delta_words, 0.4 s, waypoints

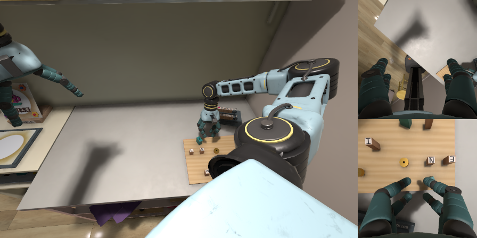R 145 575 405, 2 94 -33, -100 0 -6, 23, tips 19 -20 131, 19 19 131, -19 19 131, -19 -19 131. L -320 232 255, 0 100 0, 68 0 74, 112, tips 19 66 131, 19 -66 131, -19 -66 131, -19 66 131. Base. Camera 1457, 0 76 65, 100 0 0

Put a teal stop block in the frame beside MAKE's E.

R left 29 down 3 near 26 tipaway 2 ccw 23 tipleft 1 close 1t500500500i500500500m500501500r500500500 L right 0 tipaway 0 B500500500
